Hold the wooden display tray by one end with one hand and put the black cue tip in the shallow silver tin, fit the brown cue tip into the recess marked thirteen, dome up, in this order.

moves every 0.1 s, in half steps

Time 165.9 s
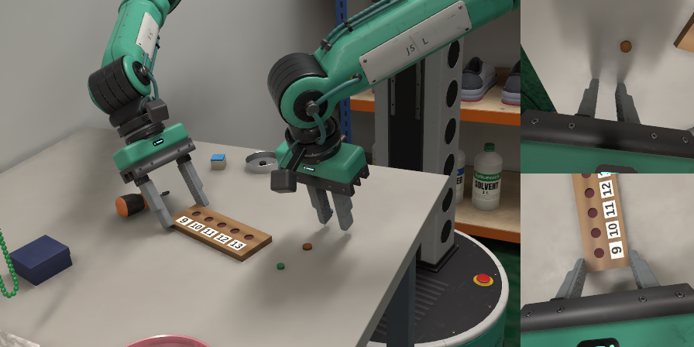C527 R460613450536587466431500428059e444546560 L515613434517597520423500564024e590521439

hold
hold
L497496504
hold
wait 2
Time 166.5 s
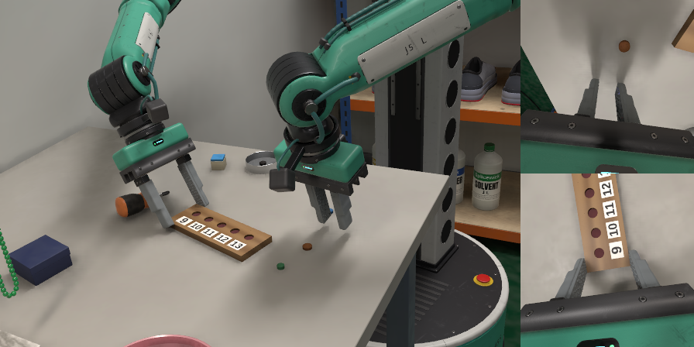C527 R460613450536587466431500428059e444546560 L515612435517597520423500564024e590521439

L483490489
L466484475
L454484466
L457490466
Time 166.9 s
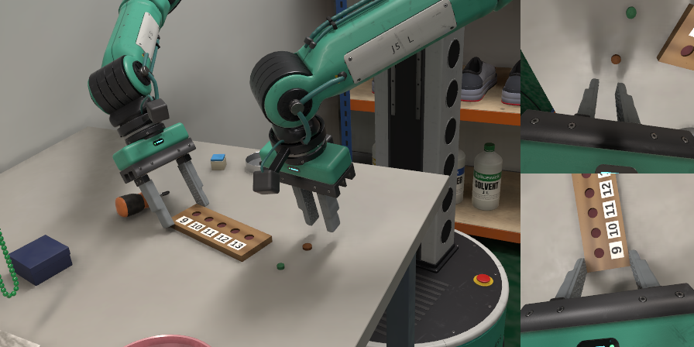C527 R460613450536587466431500428059e444546560 L509611430517597520423500564024e584521440

L473504478
L489518492e467508511
L500516500
hold
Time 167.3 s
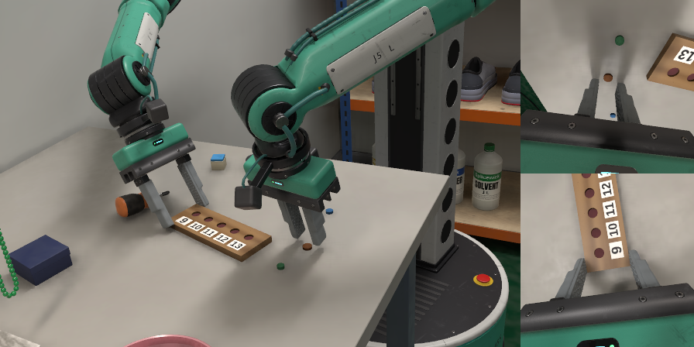C527 R460613450536587466431500428059e444546560 L505613427517597520423500564024e578522442

L501498502
hold
L499500503
L502506504
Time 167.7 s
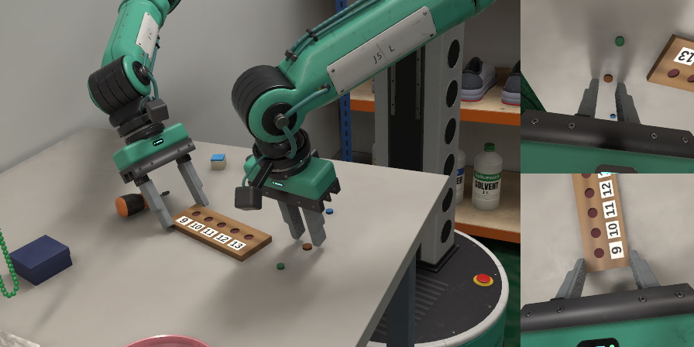C527 R460613450536587466431500428059e444546560 L505613427517597520423500564024e578522442

L502514504
L501514502
L499508503
L499504503
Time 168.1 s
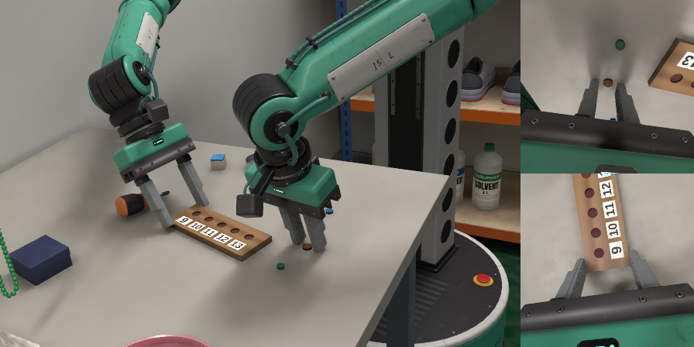C527 R460613450536587466431500428059e444546560 L505616427517597520423500564024e577523443

hold
L501504502
hold
L501502502
L501500502
L501496502
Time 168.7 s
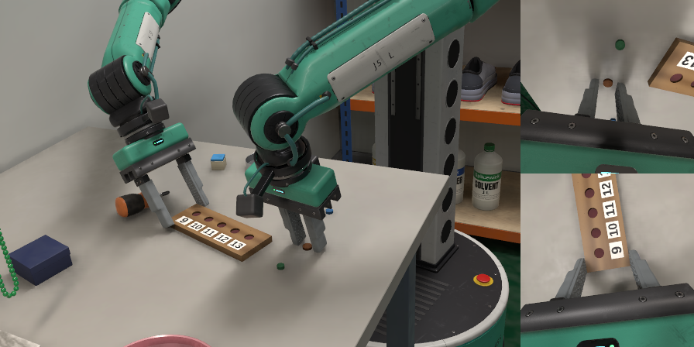C527 R460613450536587466431500428059e444546560 L505616427517597520423500564024e577524443

hold
hold
L502496504500500500485
hold
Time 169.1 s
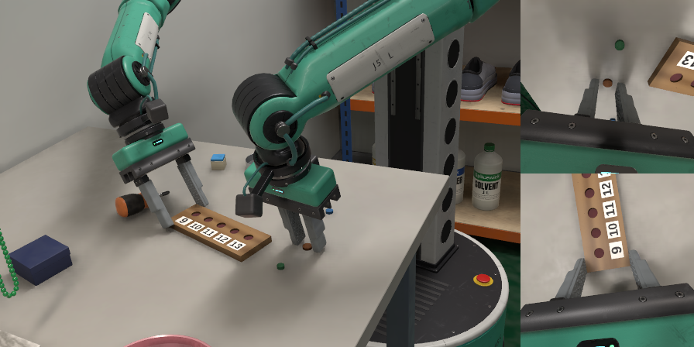C527 R460613450536587466431500428059e444546560 L505615427517597520423500564018e577523442

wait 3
L501498502500500500497
hold
hold
L501488502
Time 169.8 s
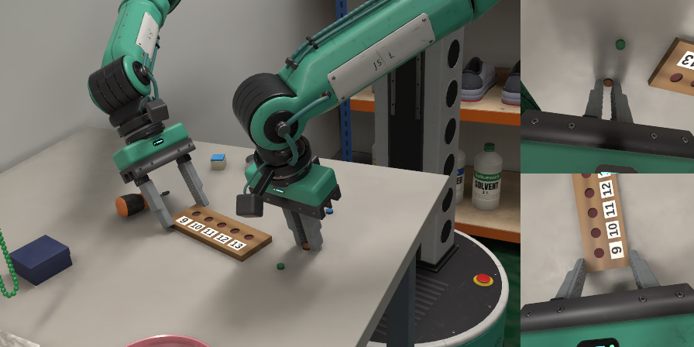C527 R460613450536587466431500428059e444546560 L505615427517597520423500564012e577523442

L499476503
L489466506
L474464512
L445474520
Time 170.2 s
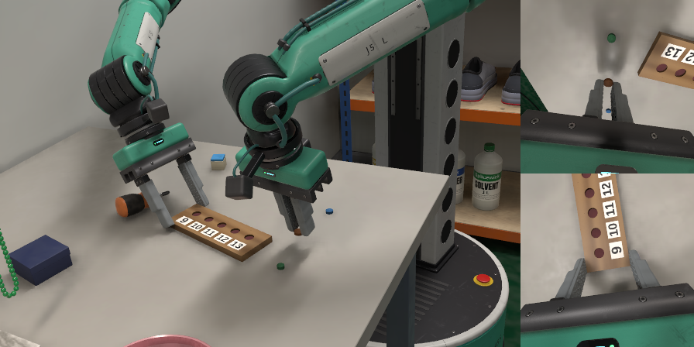C527 R460613450536587466431500428059e444546560 L502609428517597520423500564012e577521442

L423488526
L421498527e412504536
L437504522
L462510514
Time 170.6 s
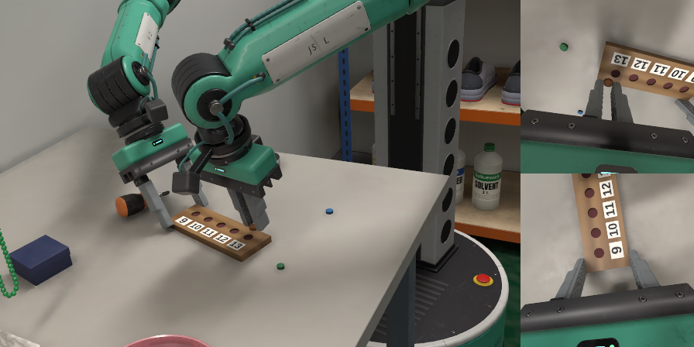C527 R460613450536587466431500428059e444546560 L486609432517596520423500564012e562522447

L484516509
L497512504
L499504503
hold
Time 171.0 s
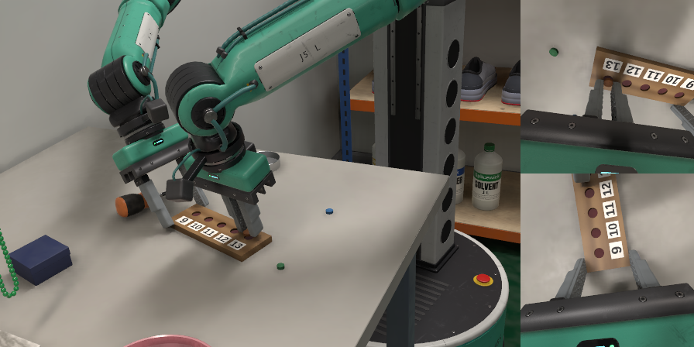C527 R460613450536587466431500428059e444546560 L485612433517597520423500564012e558523450

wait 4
L504498503
hold
hold
L503498501
hold
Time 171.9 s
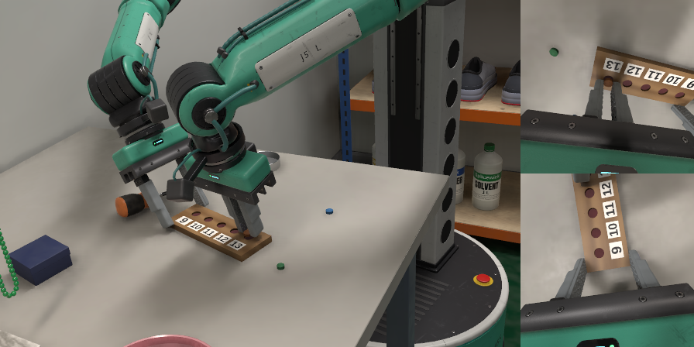C527 R460613450536587466431500428059e444546560 L485612433517597520423500564012e559523450

hold
L501500502
L503502501
L501502502
L501502502
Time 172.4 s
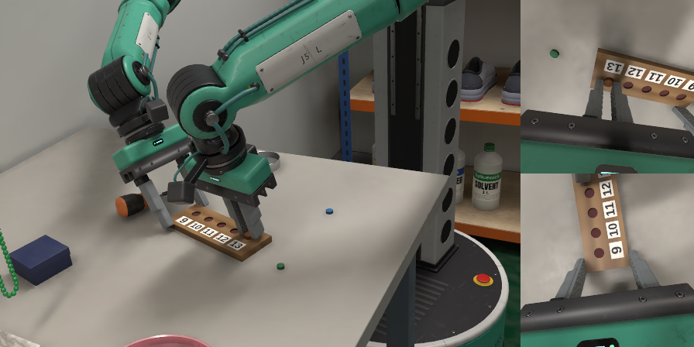C527 R460613450536587466431500428059e444546560 L485613432517597520423500564012e558524450

L502502504
L502504504
L501496502
hold
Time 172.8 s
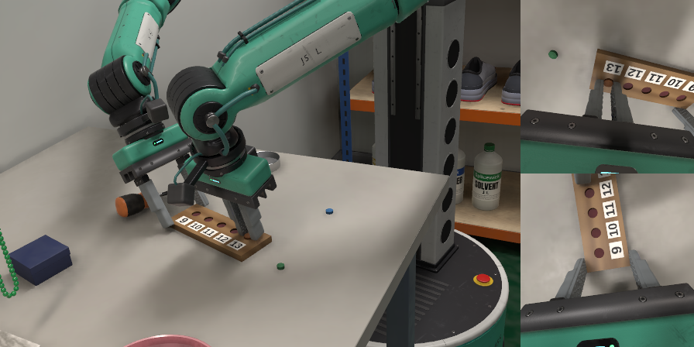C527 R460613450536587466431500428059e444546560 L485613433517597520423500564012e558524450

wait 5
L502498504
hold
hold
L504500503
hold
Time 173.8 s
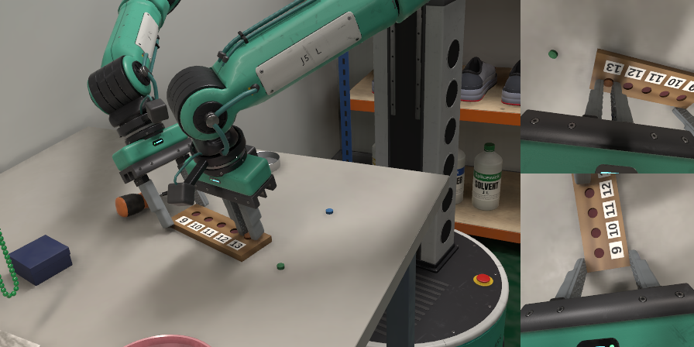C527 R460613450536587466431500428059e444546560 L485613433517597520423500564012e558524450

L502502504
hold
L501498502
hold
hold
L502498504
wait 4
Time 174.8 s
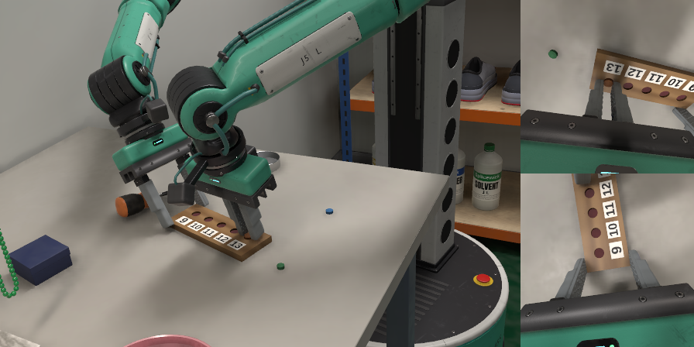C527 R460613450536587466431500428059e444546561 L485613433517597520423500564012e558524450

L502498504500500500509
hold
hold
hold
L501496502
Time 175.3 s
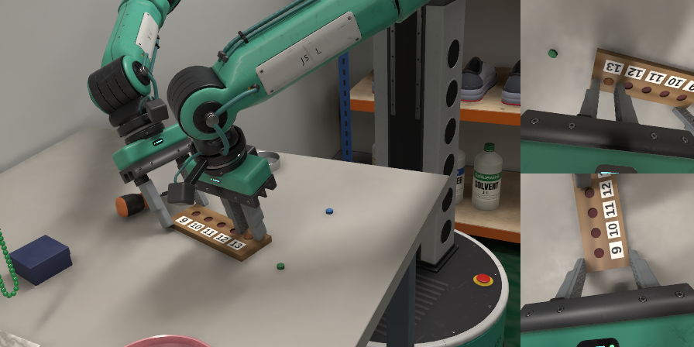C527 R460613450536587466431500428059e444546561 L485613433517597520423500564021e558524450

L501488502
R501498502500500500526 L503476501
L509460495
R502496504 L516444487
